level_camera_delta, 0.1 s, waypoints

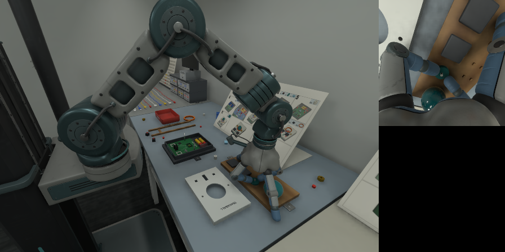R 199 420 411, -1 100 5, 99 0 15, 18, tips 0 -18 127, 120 0 142, 0 19 127, -120 0 141. Base. Camera 1224, -1 45 90, 100 2 0

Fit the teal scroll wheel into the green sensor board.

R500503500500499501485t500501499i495500504m500499499r506500504 B500500500
